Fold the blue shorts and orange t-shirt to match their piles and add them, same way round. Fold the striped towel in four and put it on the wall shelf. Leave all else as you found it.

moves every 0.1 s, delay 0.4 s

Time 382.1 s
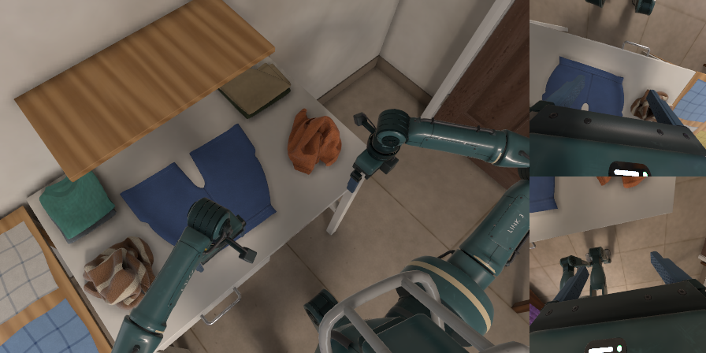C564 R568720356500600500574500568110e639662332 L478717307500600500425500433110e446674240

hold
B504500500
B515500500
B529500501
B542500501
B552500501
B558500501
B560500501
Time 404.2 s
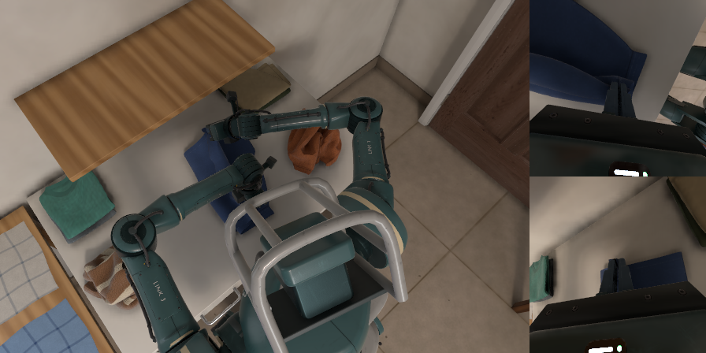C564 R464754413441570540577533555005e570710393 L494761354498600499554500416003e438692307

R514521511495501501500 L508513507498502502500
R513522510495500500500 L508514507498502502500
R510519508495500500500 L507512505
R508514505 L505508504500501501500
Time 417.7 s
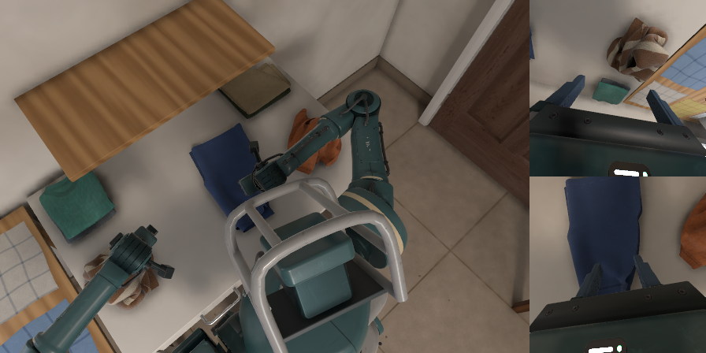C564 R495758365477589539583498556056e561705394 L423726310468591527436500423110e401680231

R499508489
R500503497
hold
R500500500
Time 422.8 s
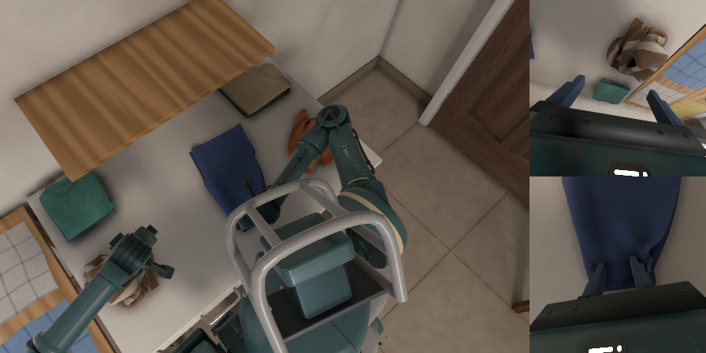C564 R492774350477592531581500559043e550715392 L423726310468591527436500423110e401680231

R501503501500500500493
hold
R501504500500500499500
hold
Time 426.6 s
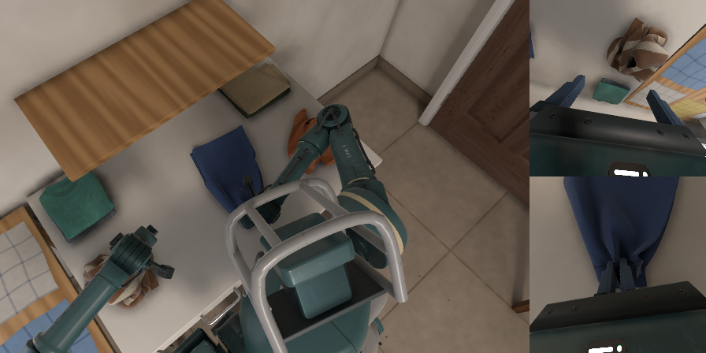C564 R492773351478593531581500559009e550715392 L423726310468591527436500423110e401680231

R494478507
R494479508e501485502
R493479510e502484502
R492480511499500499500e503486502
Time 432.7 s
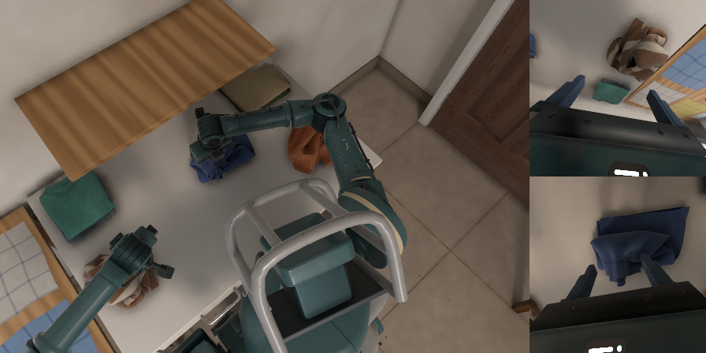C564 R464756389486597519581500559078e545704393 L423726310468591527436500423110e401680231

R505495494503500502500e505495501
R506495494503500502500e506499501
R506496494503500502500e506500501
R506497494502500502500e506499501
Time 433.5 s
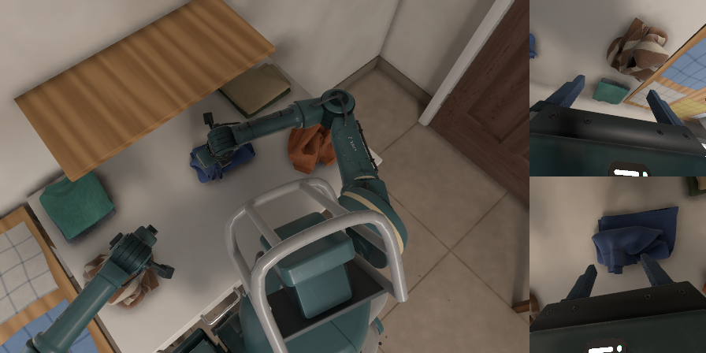C564 R468752384479594529581500559078e550701394 L423726310468591527436500423110e401680231

R500500500
hold
hold
hold
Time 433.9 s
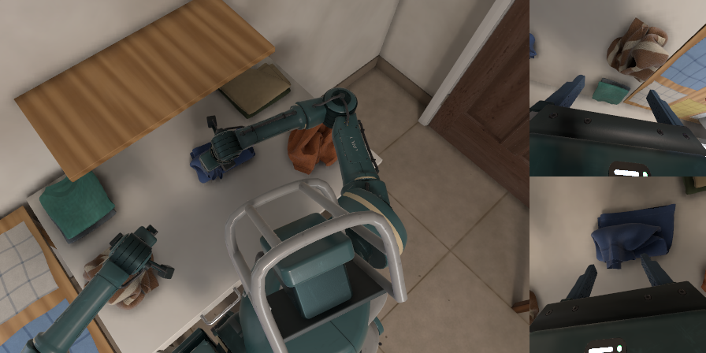C564 R469751382478593530581500559078e550701394 L423726310468591527436500423110e401681231

R502501496501500501494
R504502491503500502479
R506505486505500503500
R507507483506500504478
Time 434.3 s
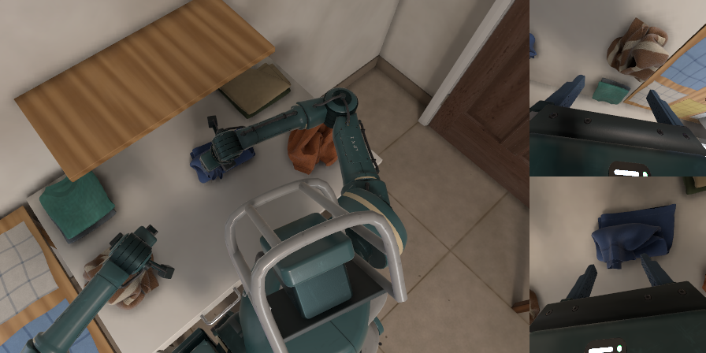C564 R469751382478593530581500559078e551701394 L423726310468591527436500423110e401681231

R507509483506500505500
R506509485506500505483
R504510488506500504500
R503512490506500504485
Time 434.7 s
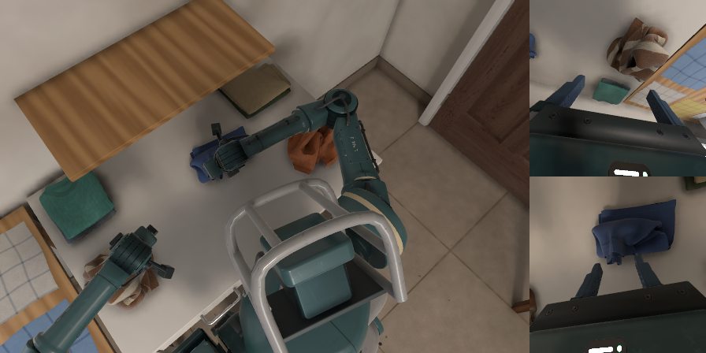C564 R472753377474590536581500559049e551703394 L423726310468591527436500423110e401681231

R502514493506500504500
R501517495506500505486
R500520496507500505500e494511497
R499522497507500505495
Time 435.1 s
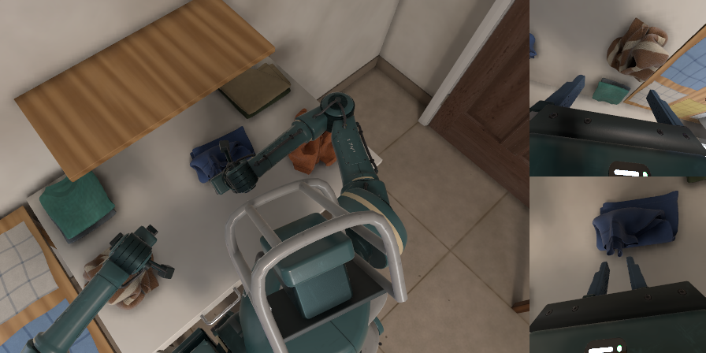C564 R474757371468584544581500559023e550706394 L423726310468591527436500423110e401681231

R499520498506500504500
R500518499504500503500
R498512502
R496506505
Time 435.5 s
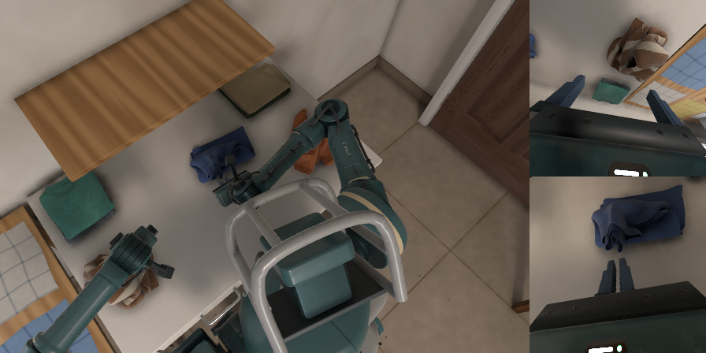C564 R474766369462577552581500559001e547712392 L423726310468591527436500423110e401680231

R491503511500500500500
R488502516
R488501516
R491500513
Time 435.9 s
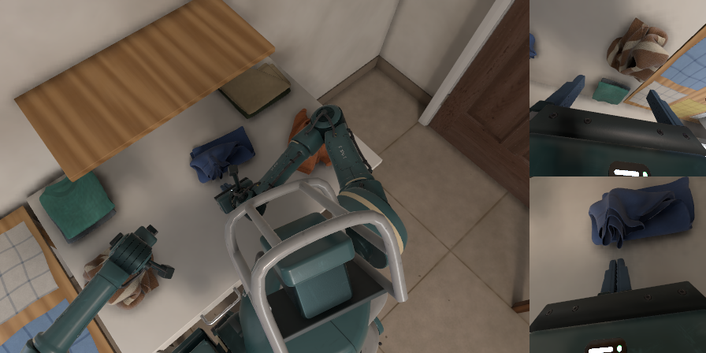C564 R473771370460574555581500559002e547716391 L423726310468591527436500423110e401680231

R495500507e499495501
hold
R500500500
hold
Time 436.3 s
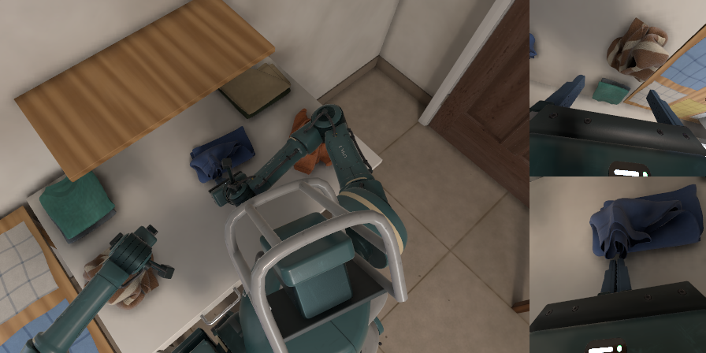C564 R468772376460574555581500559002e547715392 L423726310468591527436500423110e401680231

hold
R499497501501500501500
R498494503502500501500
R496490505503500502500
R495488507503500503500
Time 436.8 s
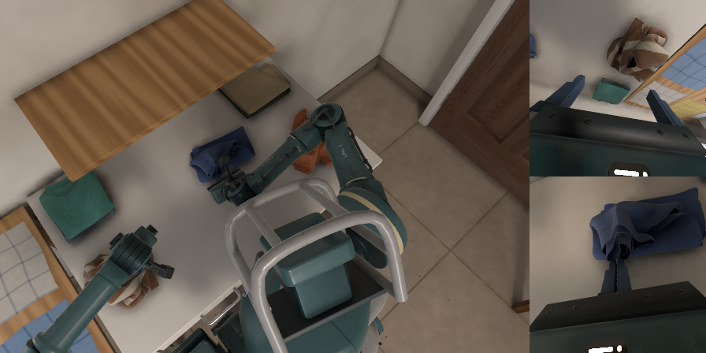C564 R468772377460573555581500559002e547714392 L423726310468591527436500423110e401680231

R495487507503500503500
R495487507503500502500
R495487507503500502500
R495487508504500503500
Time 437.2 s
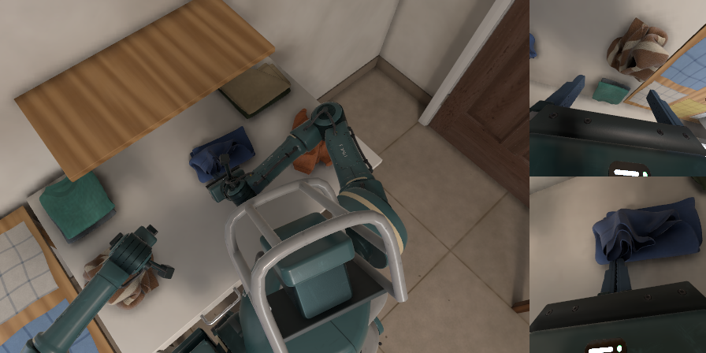C564 R466768379458570558581500559002e547713392 L423726310468591527436500423110e401680231

R494487508504500503500
R494488507503500502500
R494488507502500502500
R494489508502500501500e498491501
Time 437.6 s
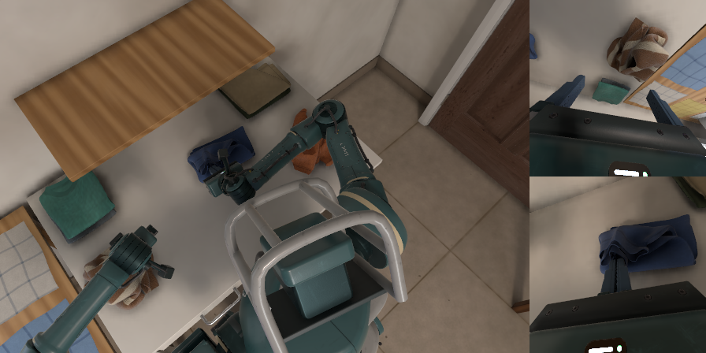C564 R464763382456565561581500559002e547711392 L423726310468591527436500423110e401680231

R494490509
R494491509
R494491509
R493492509
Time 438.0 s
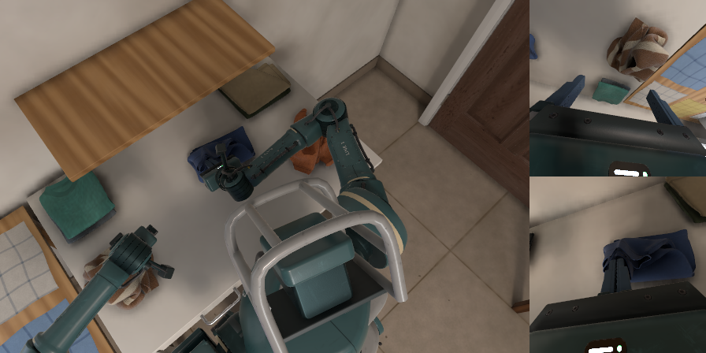C564 R461757386454562564581500559002e547708393 L423726310468591527436500423110e401680231

R492493510
R492493510
R494494508
R496496506
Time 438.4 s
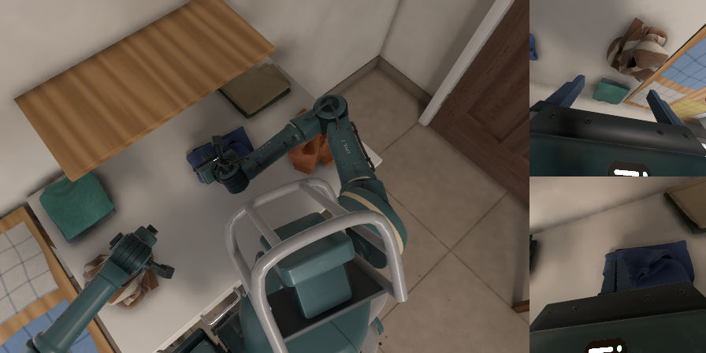C564 R459754390454562564581500559002e547706393 L423726310468591527436500423110e401680231

hold
hold
R500500500
hold
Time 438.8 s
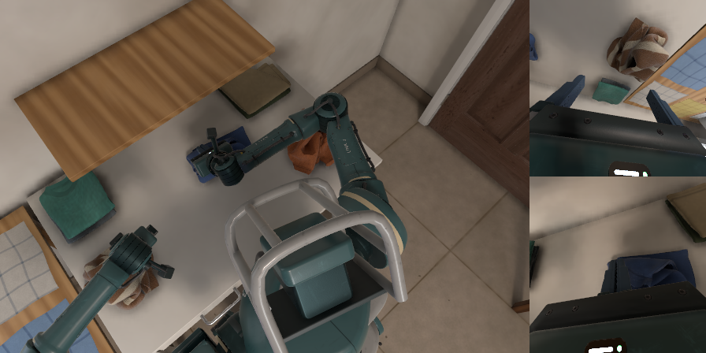C564 R456751393454562564581500559002e546705393 L423726310468591527436500423110e401680231

R500500499500500500506
R503501496498500499500
R507501491495500497507
R511501486493500495500e502493501
R513502483491501493505
R514502483490501492500
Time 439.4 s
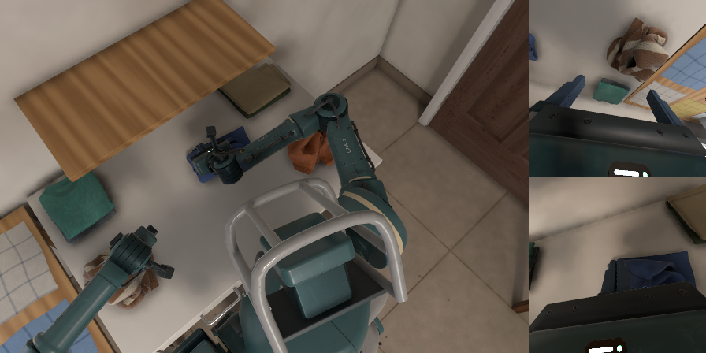C564 R456751393454562564581500559005e546705393 L423726310468591527436500423110e401680231

R513502484490500493503
R512502485490500493500
R511502486490501493503
R509503488490501493500
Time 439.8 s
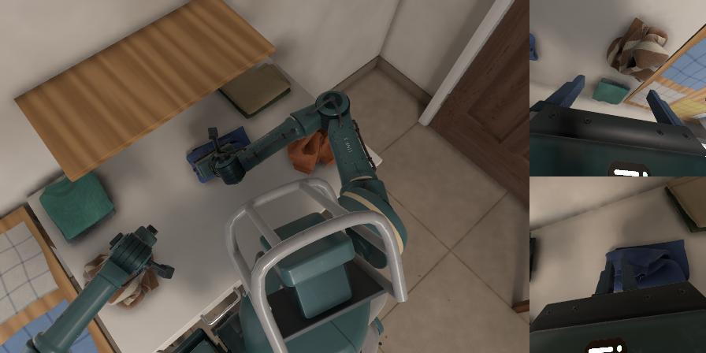C564 R461752387460573556581500558015e547702393 L423726310468591527436500423110e401680231

R508504490490501493503
R508510491489501492500
R507515491489501492500
R506519493490501493500e497503499
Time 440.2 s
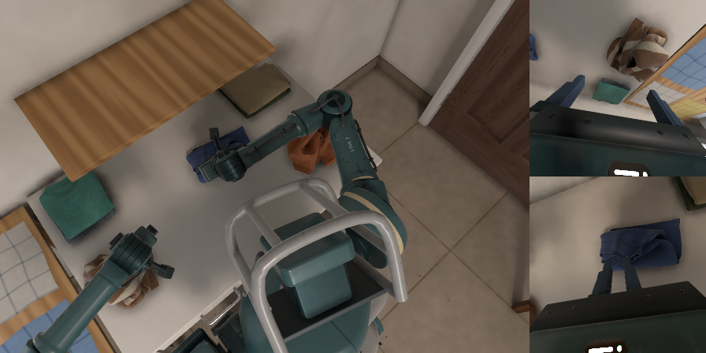C564 R466752381468584544582500558021e548702394 L423726310468591527436500423110e401680231

R505521494491501494500
R503521496492500494500
R501521498493500495503
R500519501495500496500
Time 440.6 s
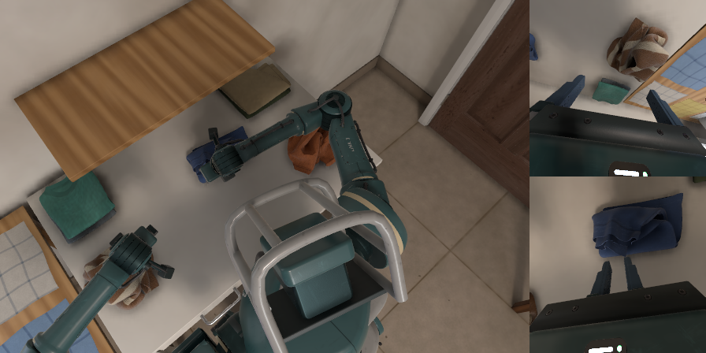C564 R469757377479593531582500557024e547703393 L423726310468591527436500423110e401680231

R499517503496500497500
R496511506
R494505509
R492502512
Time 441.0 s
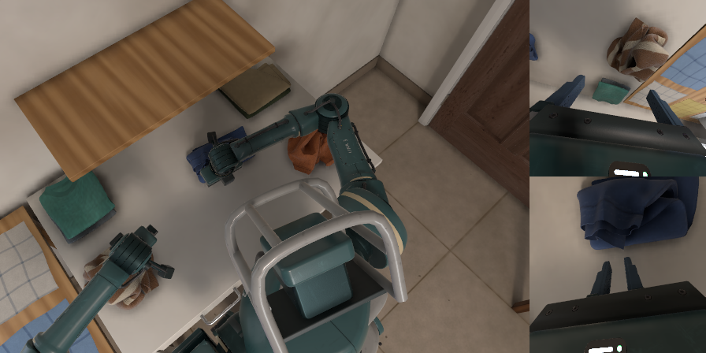C564 R470766375487597520583500556027e546707393 L423726310468591527436500423110e401680231

R490501514
R489501515
R488500516
R489500516500500500497
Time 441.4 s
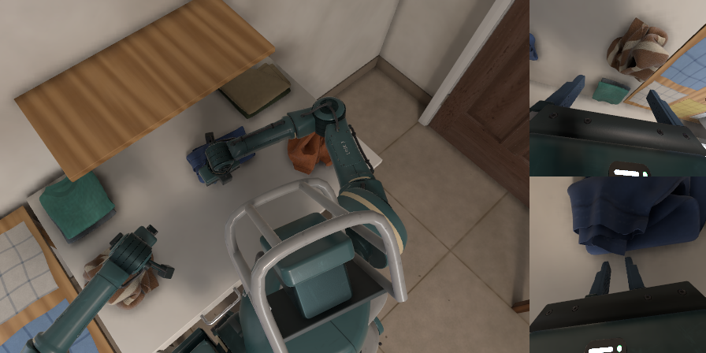C564 R468771378489598517583500556027e545709392 L423726310468591527436500423110e401680231

R489500515500500500509
R490500514
R490500515
R490500515501500501500e492497498
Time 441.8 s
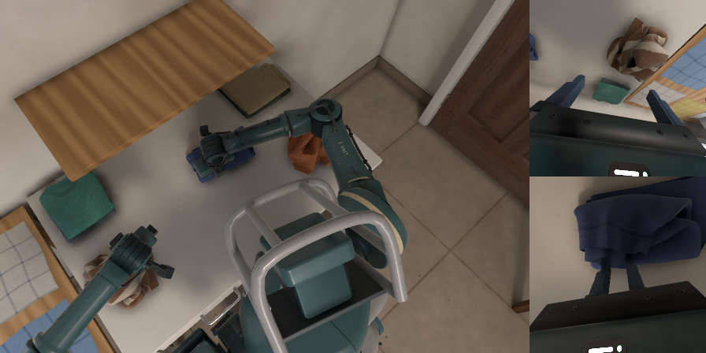C564 R463771385489598517583500556027e542709392 L423726310468591527436500423110e401680231

R490500514e492497498
R490499515501500501500e493499498
R490500515501500501500e493500498
R490499514e493498498
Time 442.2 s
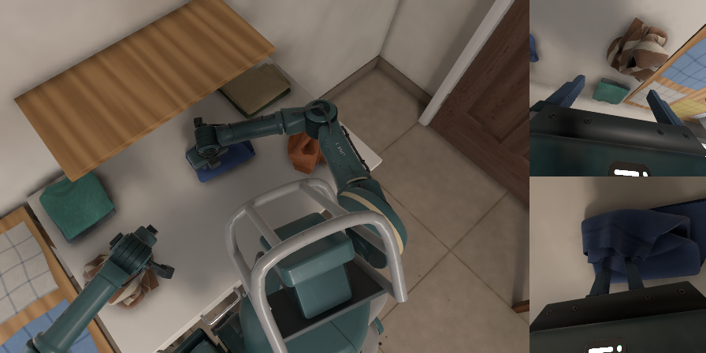C564 R459771392489598517583500556026e539709391 L423726310468591527436500423110e401680231

R490500514501500501500
R491499512501500501500
R494500508
R497500504
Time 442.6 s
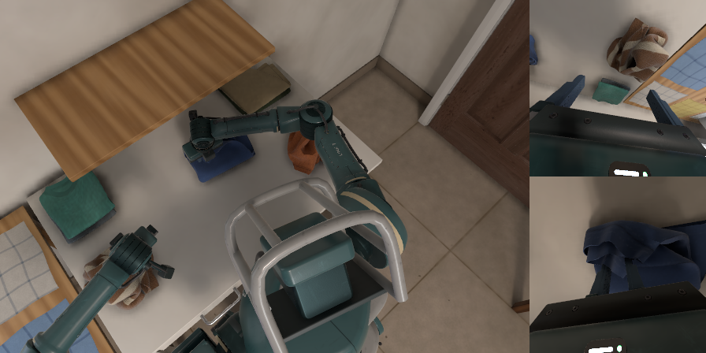C564 R455771398487597519583500556026e535708390 L423726310468591527436500423110e401681231

hold
hold
hold
hold
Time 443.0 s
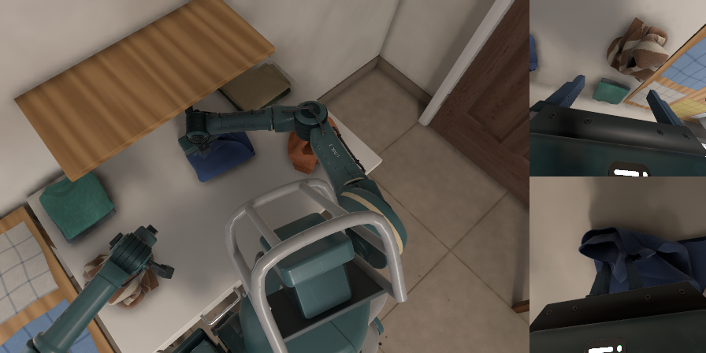C564 R452771403487597520583500556026e533708389 L423726310468591527436500423110e401681231

hold
R498500504502500501500
R496499508503500502500
R493499512504500503500
R491499516506500504500
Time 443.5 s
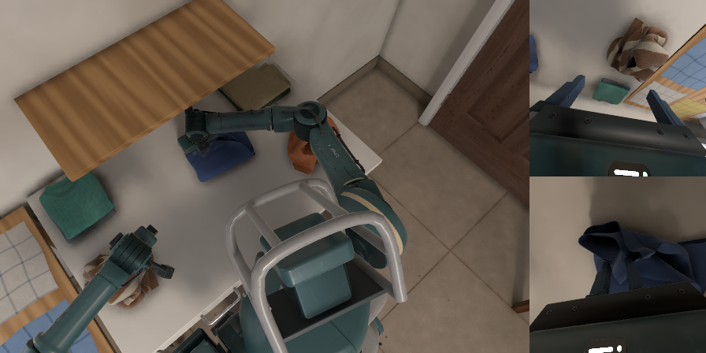C564 R451771403487597520583500556026e533708389 L423726310468591527436500423110e401681231

R491499518507500504500
R492498518507500505500
R493496520508500506500
R493495521509500506500
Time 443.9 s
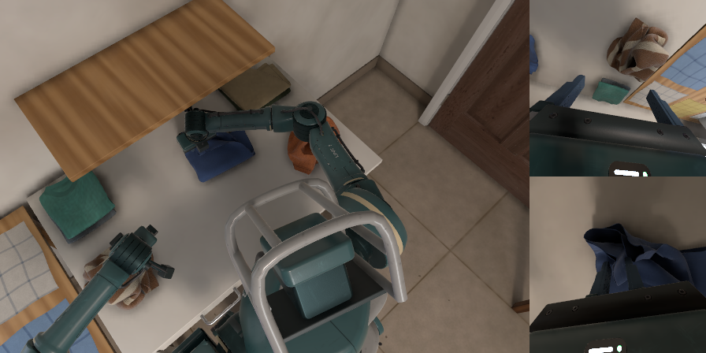C564 R449771408483595526583500556026e532708389 L423726310468591527436500423110e401681231

R493495519509500506500
R495494517509500506500
R497490516509500507500
R499486514510500507500e509494504
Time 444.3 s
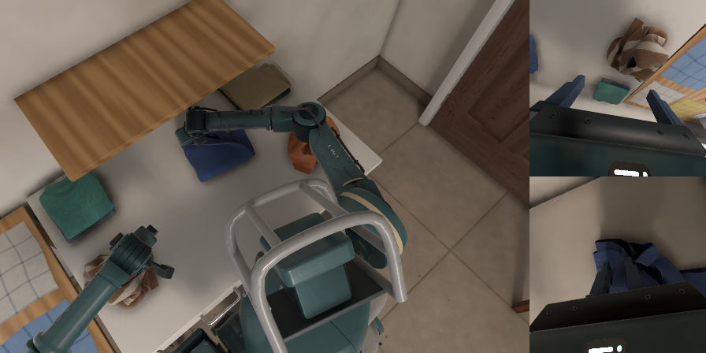C564 R445769416475590537583500556026e533709389 L423726310468591527436500423110e401681231

R500482513510500507500
R500481509509500506500
R501484505506500504500
R502487500503500502503
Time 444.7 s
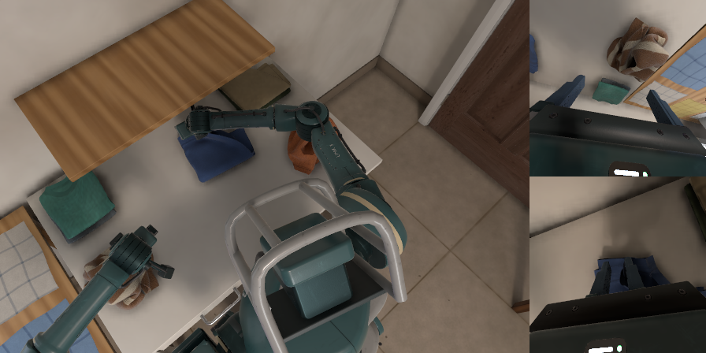C564 R444765423467581549583500556026e535708390 L423726310468591527436500423110e401680231

R504488496
R506489492501500501503
R509490488
R511491487501500500504
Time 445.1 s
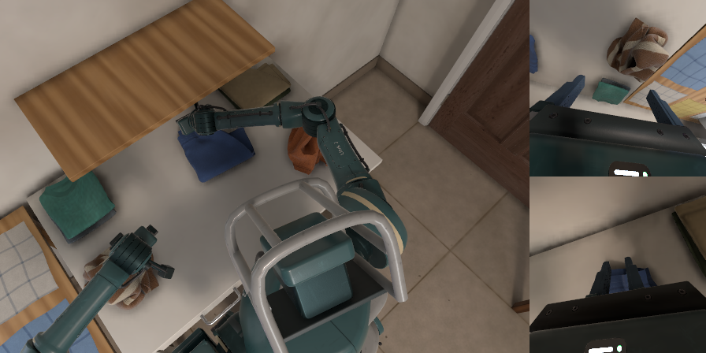C564 R444758426462574556583500556028e539706391 L423726310468591527436500423110e401680231

R512492486501500500500
R512493484501500500503e512493503
R512493484
R512493485500500500504
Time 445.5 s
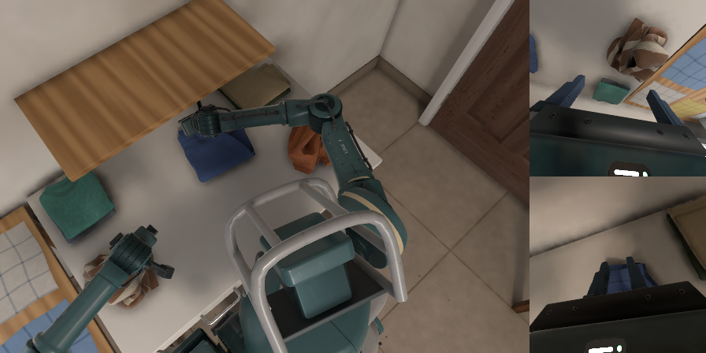C564 R448754421461572557583500556035e543704393 L423726310468591527436500423110e401680231

R512494485
R511494486499500500505
R510495487499500499500
R511495487498500498505
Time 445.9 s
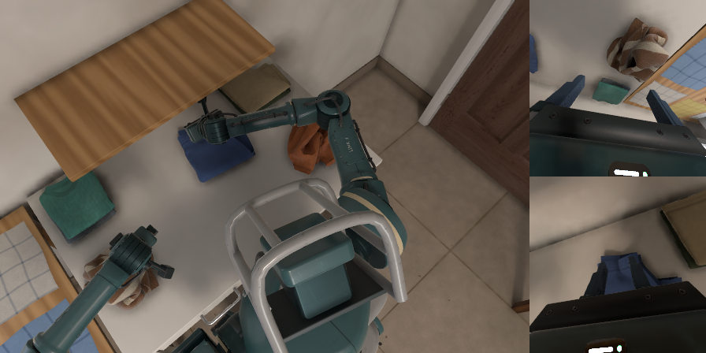C564 R453750414461572558583500556042e548702394 L423726310468591527436500423110e401681231

R511496486496500498500
R511496486496500497505
R512497486496501497500
R511497486495500497503e504492501
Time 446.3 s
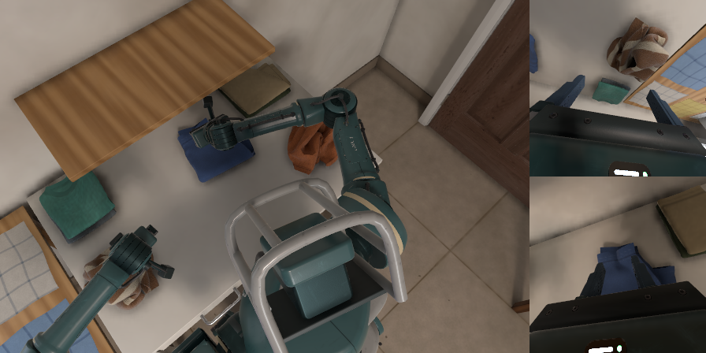C564 R458748408462573556583500556052e552701394 L423726310468591527436500423110e401680231

R509498488495500497500e502493500
R506499491497500497500
R504500495498500498500
hold
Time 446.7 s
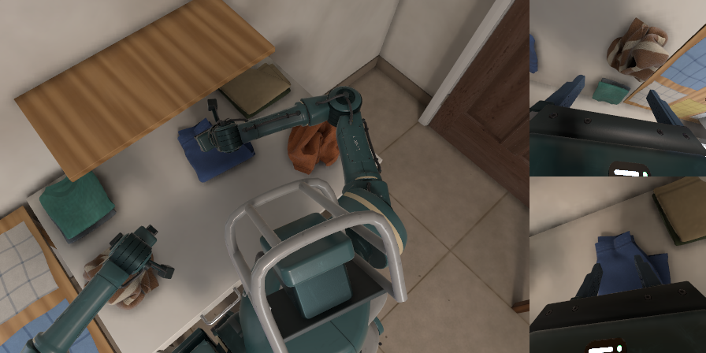C564 R463746402465578551583500556060e554699394 L423726310468591527436500423110e401681231

hold
hold
R501501499500497499500
R504501497500493497497
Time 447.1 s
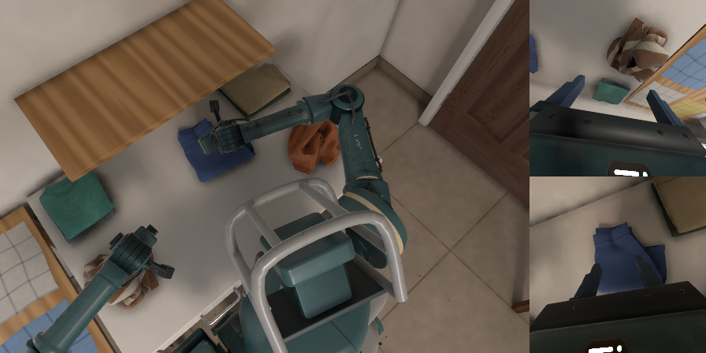C564 R465746399467581549583500556060e554698394 L423726310468591527436500423110e401680231

R507502495500488494500
R508503494500485492496
R508504493500484492500
R508505493499483493500
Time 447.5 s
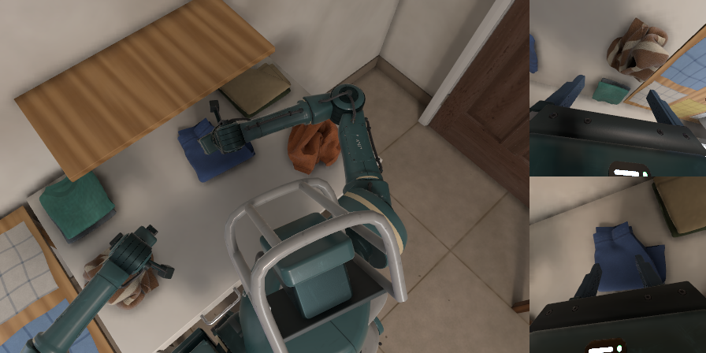C564 R465746399466582547580498560060e555698395 L423726310468591527436500423110e401680231

R507505494500483493500
R506505494500484493497
R506506494500484493500
R505506494501484494500
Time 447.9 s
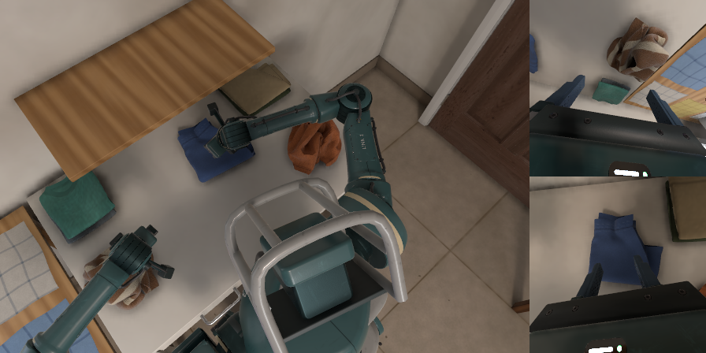C564 R469747396465585538563491577056e560697395 L423726310468591527436500423110e401680231

R505507495501484494500e506498500
R504507496501484494500e504497500 Le500498499
R503507496501485495500e505497500
R503508496502485496497
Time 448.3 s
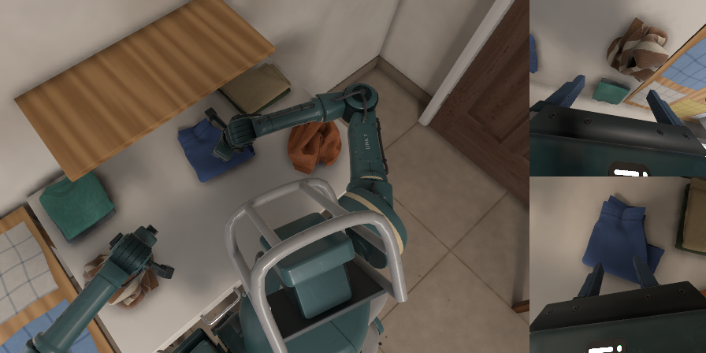C564 R472750393465589531541485590053e563697395 L423726310468591527436500423110e401680231

R502507497502485496500
R502508497502485496500
R501508498502485496500
R501509499502485497500
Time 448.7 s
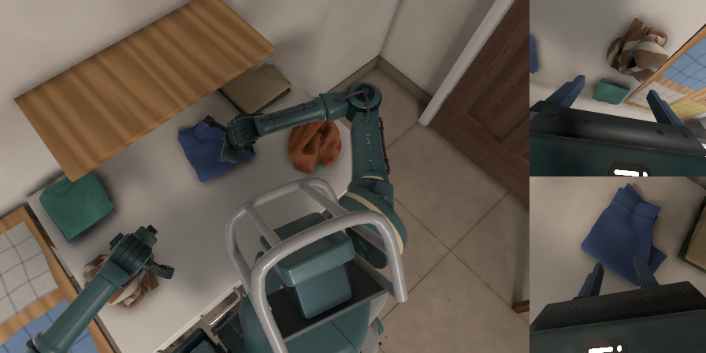C564 R473753391465590524517481597051e565696395 L423726310468591527436500423110e401680231

R500509499502485498500
R499509499502485498500
R498510498502484499500
R498512498501483499500
